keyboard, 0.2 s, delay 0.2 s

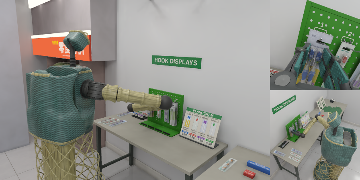R 149 559 2003, 74 -5 67, 67 -1 -74, 35. Base. Camera 798, 0 21 98, 100 -2 0

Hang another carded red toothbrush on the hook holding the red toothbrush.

> z19
